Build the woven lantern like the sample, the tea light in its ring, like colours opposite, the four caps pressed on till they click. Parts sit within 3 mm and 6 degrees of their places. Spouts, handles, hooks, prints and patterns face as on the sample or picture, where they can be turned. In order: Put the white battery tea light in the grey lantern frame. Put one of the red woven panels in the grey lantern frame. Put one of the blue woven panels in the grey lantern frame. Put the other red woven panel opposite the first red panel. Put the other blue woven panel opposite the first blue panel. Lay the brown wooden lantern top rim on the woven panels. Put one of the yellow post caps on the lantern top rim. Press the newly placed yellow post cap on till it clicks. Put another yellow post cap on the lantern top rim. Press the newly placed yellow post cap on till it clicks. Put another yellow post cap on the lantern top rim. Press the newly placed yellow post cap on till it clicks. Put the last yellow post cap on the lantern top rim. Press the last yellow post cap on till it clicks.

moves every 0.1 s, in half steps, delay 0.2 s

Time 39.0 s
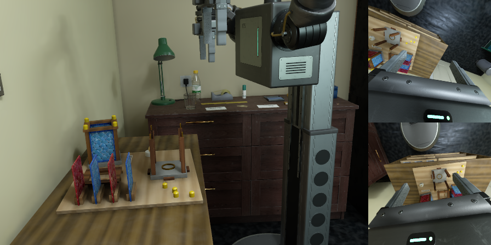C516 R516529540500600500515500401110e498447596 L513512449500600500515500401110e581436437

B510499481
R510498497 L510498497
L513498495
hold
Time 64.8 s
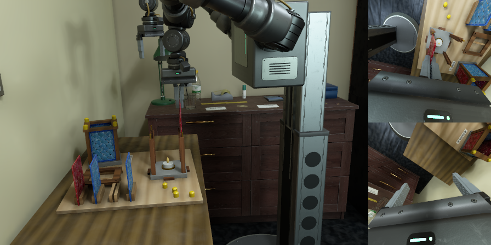C516 R465529609500600500434500425110e497448662 L494567520500600500400500494002e490471465

L500576500e477562509
L502572500e481558510
L500560500e485552504
L502548500e490544501
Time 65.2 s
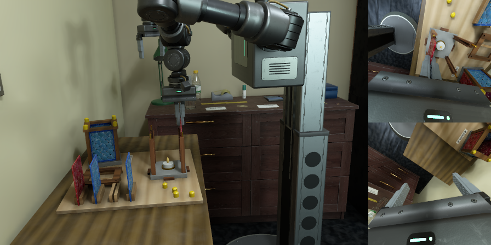C516 R465530609500600500434500425110e497448662 L493584520500600500400500494002e484488468

L500532500e494528499
L502520500e496516500
L500508500
hold
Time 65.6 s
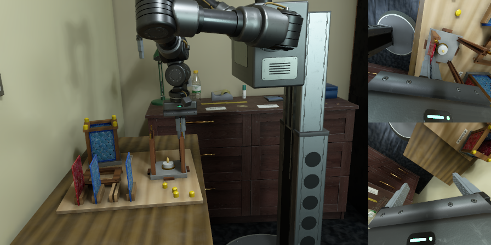C516 R465530609500600500434500425110e497448662 L493593520500600500400500494002e482495469

hold
hold
L500500500500500498514
hold
hold
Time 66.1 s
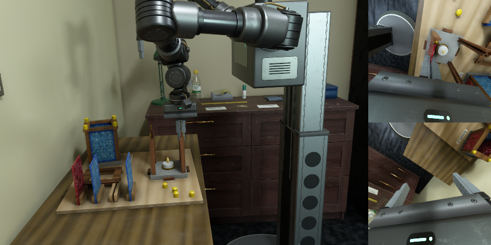C516 R465530609500600500434500425110e497448662 L494594520500600500400500494002e482495469

hold
L500494500
L500482500
L500466500
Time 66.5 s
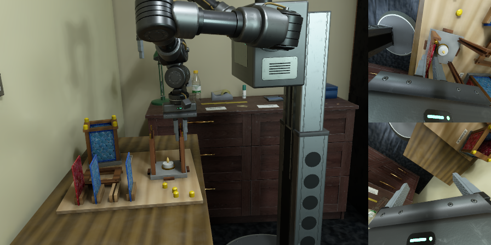C516 R465529609500600500434500425110e497448662 L494594520501600500400500494016e482495469

L500450498
L489444489500500500506
L473448471
L454462450
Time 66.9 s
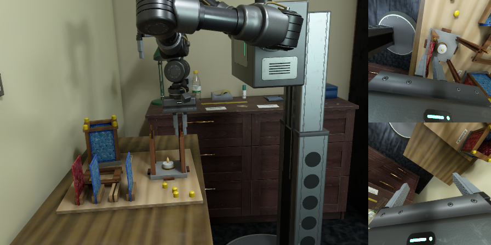C516 R465530609500600500434500425110e497448662 L493588520500600500400500494016e484489468

L438472432e540476432
L429482423
L425490421
L425496421500500500500
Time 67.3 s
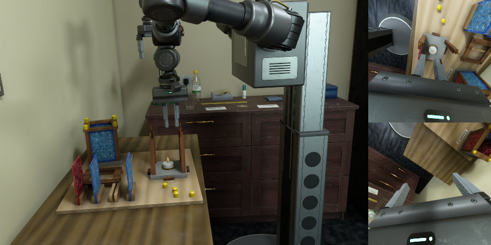C516 R465530609500600500434500425110e497448662 L485579511501600500400501494022e490482457

L427500421
L427504423
L428510425e508506487
L437518434
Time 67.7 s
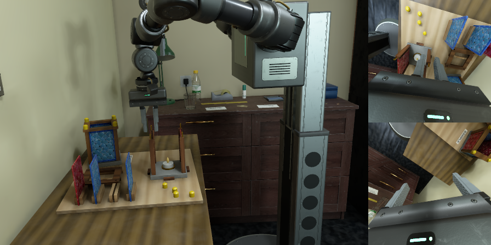C516 R465529609500600500434500425110e497448662 L469578494501600500400501494022e497483446

L452526450500498500500
L469534470
L486538486
L496532498
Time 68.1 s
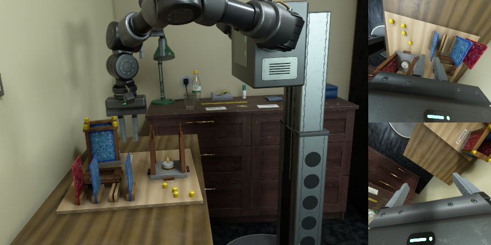C516 R465530609500600500434500425110e497448662 L456581480502600501400502493022e497486444

L502522500
L502510502
hold
hold
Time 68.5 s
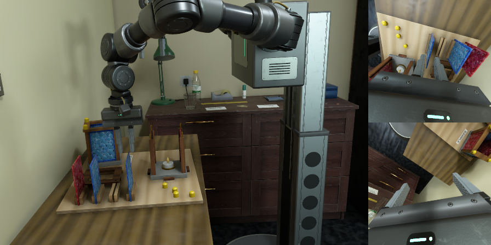C516 R465530609500600500434500425110e497448662 L454588478502600500400502493022e496490444

hold
L500510500
L500522500500502500500
L502536500
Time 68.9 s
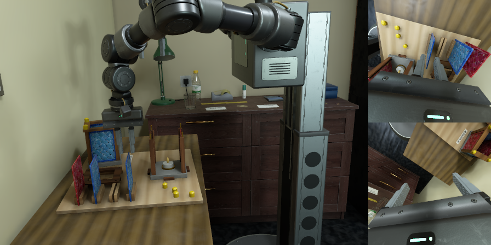C516 R465529609500600500434500425110e497448662 L454588479501600500400501493022e496491444

L500542502
L502538500
L500524500
L500512500
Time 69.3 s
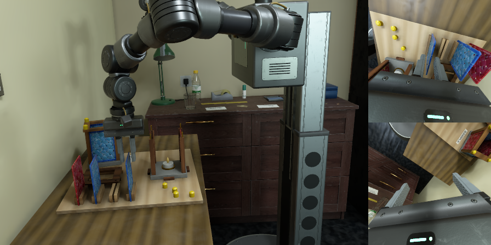C516 R465529609500600500434500425110e497448662 L454596479502600500400502494022e495495445

hold
hold
L502498500500500498478
hold
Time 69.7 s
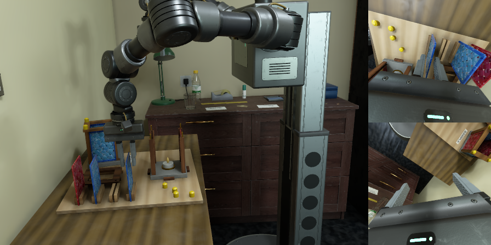C516 R465529609500600500434500425110e497448662 L454598479501600500400501494022e494497445

hold
hold
hold
hold
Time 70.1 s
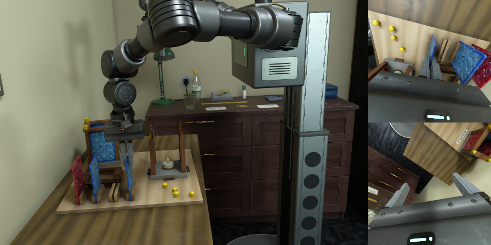C516 R465530609500600500434500425110e497448662 L455598479502600501400502494002e494497445

hold
hold
L500488500
L500472500e502476502
L500460500500502500500
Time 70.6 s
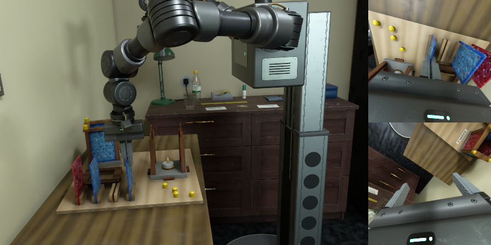C516 R465530609500600500434500425110e497448662 L454598479502600501400502494002e494497445

L500452500500506500500
L500442500500516500500
L500432500500526500500
L502420502500532500500
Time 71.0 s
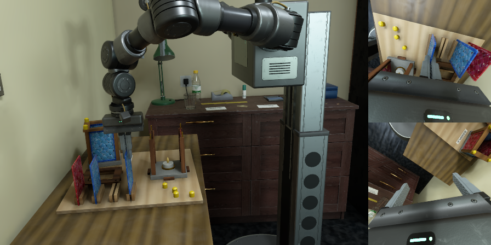C516 R465530609500600500434500425110e497448662 L454591479502600501400502496002e495492445

L504412502500536500500
L505410505500540500500e520436504
L507412509500540500500e521434509
L509416511500540500500
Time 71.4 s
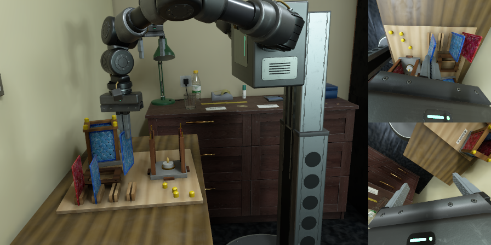C516 R465530609500600500434500425110e497448662 L455575479502600500402502517002e498481444

L512422514500538500500
L516426516502538500500
L520432518500540500500
L525436525500540500500
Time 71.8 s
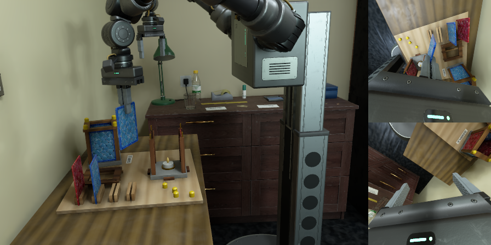C516 R465529609500600500434500425110e497448662 L457555481501600500412501548002e504467446

L531444530500538500500
L536454537500540500500
L541462543500540500500e519464512
L550474550500538500500
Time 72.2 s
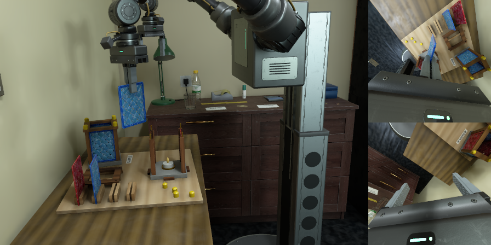C516 R465529609500600500434500425110e497448662 L463542487500600500430500571002e508459448

L558486557502538500500
L557498559502538500500
L552510555500536498500
L541530543500536498500
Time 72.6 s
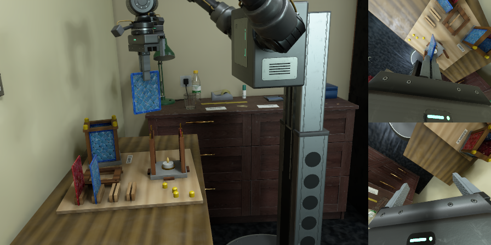C516 R465529609500600500434500425110e497448662 L472538496500600500450500586002e510454450

L530550532500538498500
L518562518502536500500e473526507
L509564509502530500500
L504554502502522500500
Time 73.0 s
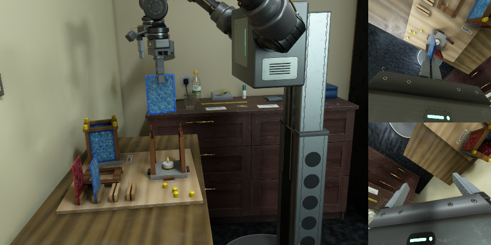C516 R465529610500600500434500425110e497448662 L481543506500600499475501597002e507455453

L502542500500516500500
L500526500
L500516500
hold
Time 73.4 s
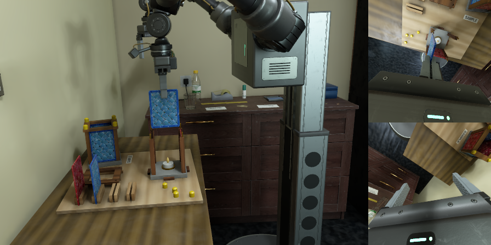C516 R465530609500600500434500425110e497448662 L482555507500600500493500600002e501462454

L500502500
hold
hold
L500510500
L502522500
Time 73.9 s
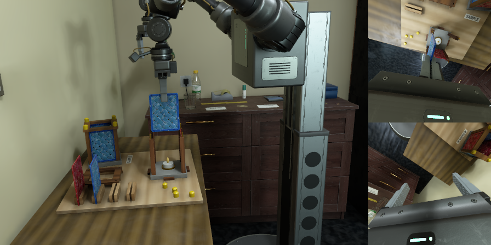C516 R465529609500600500434500425110e497448662 L482557507500600500493500600002e501463454

L502528500
L500528500
L500526500
L502526500
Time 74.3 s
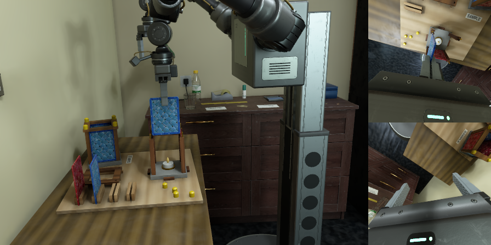C516 R465529609500600500434500425110e497448662 L482561507500600500493500600002e499465454

L500538500
L500554500e481532506
L500568500
L500576500
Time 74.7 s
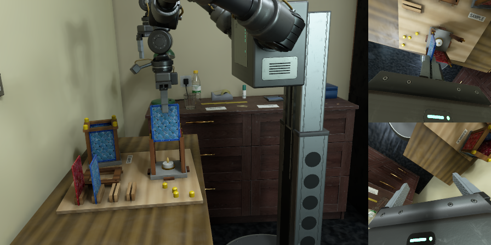C516 R465529609500600500434500425110e497448662 L482567507500600500493500600002e496470454

L500578500
L500574500
L500560500
L500548500
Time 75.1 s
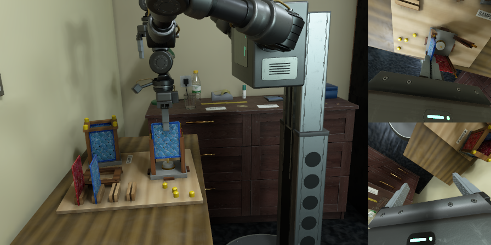C516 R465529609500600500434500425110e497448662 L482583507501600500493500600002e491481456

L500532500
L500520500
L502510500
hold
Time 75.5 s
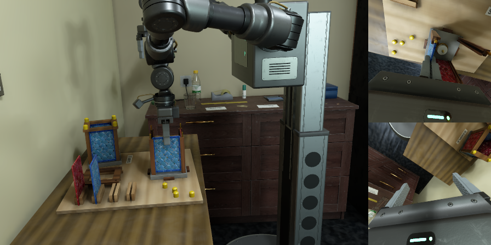C516 R465529609500600500434500425110e497448662 L482593507500600500493500600002e488490457

hold
L500502500500500500514
hold
hold
hold
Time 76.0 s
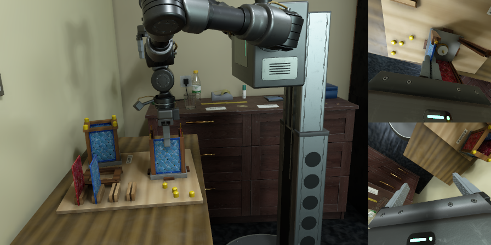C516 R465530609500600500434500425110e497448662 L482594507500600500493500600002e488491457

L500494500e500488504
L502482500
L500466500500498500500
L500450500500496500500
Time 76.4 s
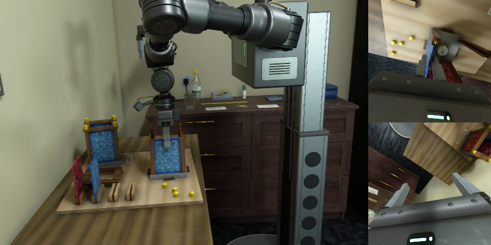C516 R465529609500600500434500425110e497447662 L482594507500600500493500600016e488489457

L498438498500488500506
L494428497500476500500
L483428492500468500500
L473432487500464500500
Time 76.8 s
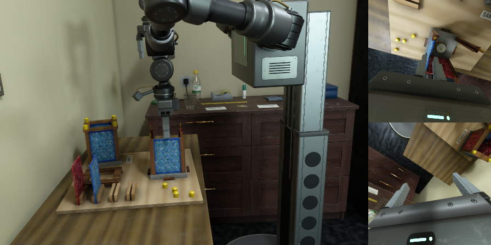C516 R465530609500600500434500425110e497447662 L482584507500600500489500599016e491483456

L462442481500462498500e526458487
L452452478500462498500
L441460473500462500500
L435468470500464500500
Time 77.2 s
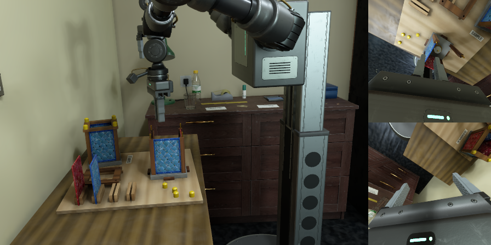C516 R465530609500600500434500425110e497447662 L477571504500600500464500593022e496473453

L428476465498462500500
R500500500 L422484463498462500500
L416490462500462500500
L412496459500464502500
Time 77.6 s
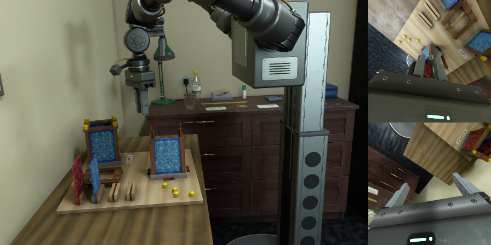C516 R465529609500600500434500425110e497448662 L463563498501600500440500580022e497471452

L408502457500462502500e476512531
L410506457498462502500
L416510462498462500500
L422518464500462500500
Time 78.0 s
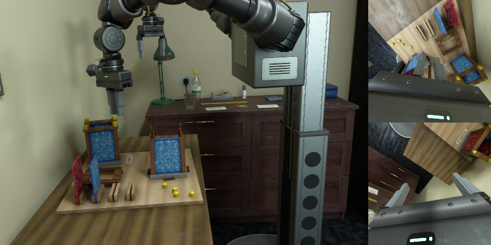C516 R465529609500600500434500425110e497448662 L445562489501600501421500561022e494473457

L429526467500464502500
L437534470498464502500
L447544476498462502500
L454554480498462502500
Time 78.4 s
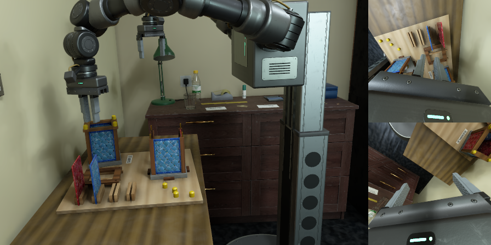C516 R465529609500600500434500425110e497448662 L427566481501600501406501534022e485483469

L464562484498464500500
L473564489500468500500
L485560494500474502500
L494548497500480502500
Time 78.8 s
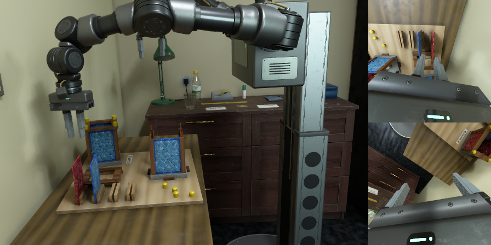C516 R465529609500600500434500425110e497448662 L418578477501600500400501507022e479497480

L498534498500486500500
L500522500
L500512502
hold
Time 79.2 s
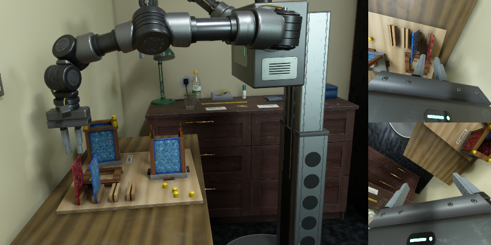C516 R465529609500600500434500425110e497448662 L417586476501600501400501495022e478503482

hold
hold
L500510498
L500522500498498500500
L500538500
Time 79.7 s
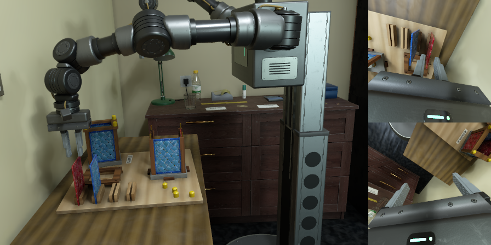C516 R465529609500600500434500425110e497448662 L417588476501600500400501494022e478505482

L500544500
L500538500
L500524500
L500510500
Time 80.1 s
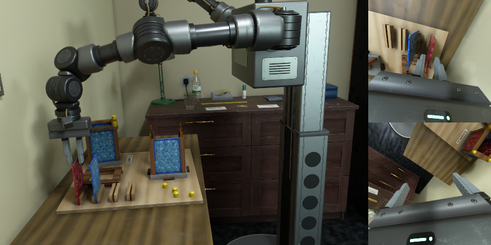C516 R465529610500600500434500425110e497448662 L417595476501600500400501493022e478510484

hold
hold
L500500500500500500478
hold
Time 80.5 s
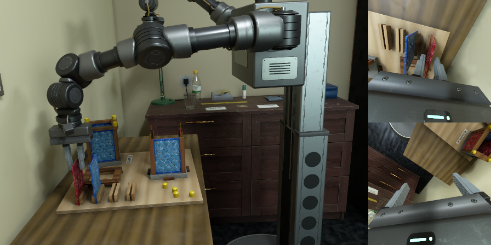C516 R465529609500600500434500425110e497448662 L417598476501600500400501493022e478513485

hold
hold
hold
hold
hold
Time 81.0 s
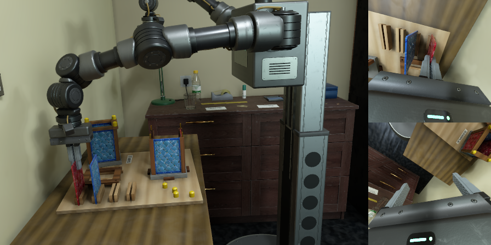C516 R465529609500600500434500425110e497448662 L417598476502600500400502493002e478513485

hold
L498486500
L498472500
L498462500
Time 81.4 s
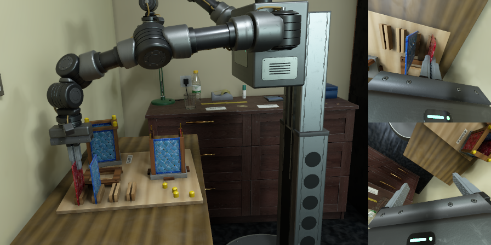C516 R465529609500600500434500425110e497448662 L417598476502600500400502493002e478513485

L498462500502504500500
L498462500502514500500
L500462500500522500500
L500452500500530500500
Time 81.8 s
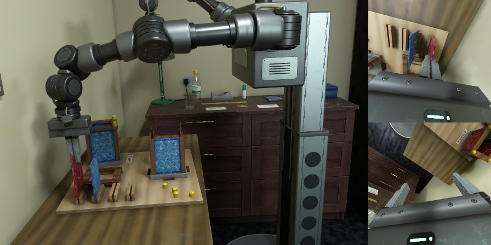C516 R465529609500600500434500425110e497448662 L417591476502600500400502494002e478508484

L502444500500536500500
L502438500500538500500
L502440500500538500500
L500440500502540500500
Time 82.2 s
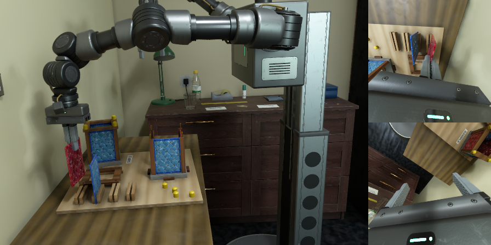C516 R465529609500600500434500425110e497448662 L416582476501600500401501515002e478499482

L500438502502540500500
L502440500500538500500
L502442500500538500500e507462509
L504444502500540500500e505472511
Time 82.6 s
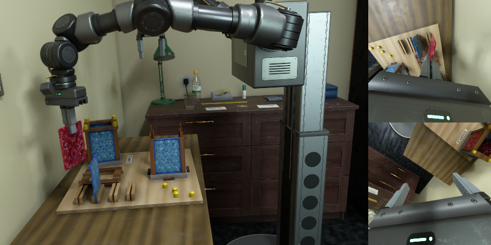C516 R465529609500600500434500425110e497448662 L416567476501600500411501546002e480486481

L505446505500540500500
L509448507500540500500
L513452510500540500500
L515456510500538500500e512464497
